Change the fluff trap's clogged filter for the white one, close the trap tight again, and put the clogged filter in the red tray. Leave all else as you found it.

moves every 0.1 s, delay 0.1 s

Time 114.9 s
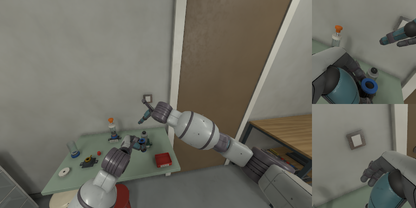C525 R481596402436571528540500592070t521513654i533603655m509604655e603596314 L479626372557564552567500426028t521468653i530418655m506422655e413662247

L538539509e521507491
L539538509500502499500e523507494
L542533510500503500500e524506500
L543525511501503500500e512500513
L539517510501502500500e506496519
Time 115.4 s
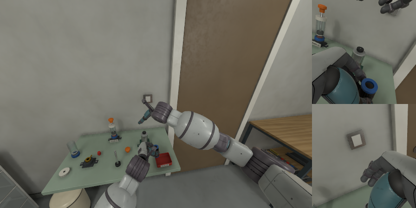C524 R481596402436571528540500592070t521513654i533603655m509604655e604596314 L500644377559564549563500422028t521468653i530417655m506422655e425665245

L530512508e506497516
L521508505500501499500e503497513
L511504502e498497509
L503501501
hold
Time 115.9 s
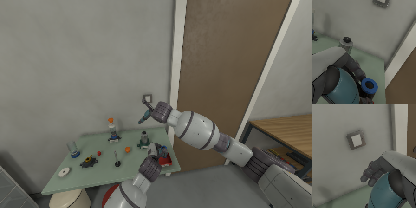C525 R481596402436571528540500592070t521513654i533603655m509604655e604596314 L512649380560563548562501422028t521468653i530418655m506422655e427664252

hold
hold
hold
L497511503500500501500
L496522505
L496526505
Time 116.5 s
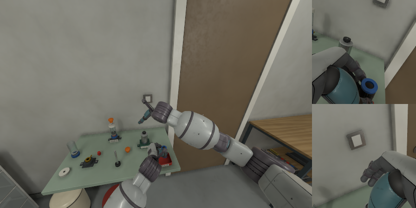C525 R481596402435571528540500592070t521513654i533603655m509604655e604596314 L512650380560564548562501421028t521468653i530418655m506422655e427664252

L497520504500500500500e496500496
L498513502t500486497i500510497
L500509500
hold
L500502500
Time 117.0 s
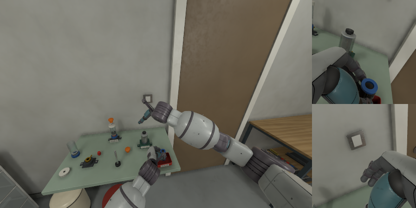C525 R481596402436571528540500592070t521513654i533603655m509604655e604596314 L511660382560564548562501421028t521468653i530418654m506422655e426664250

hold
hold
L500501500
L500502500
L500502500
hold
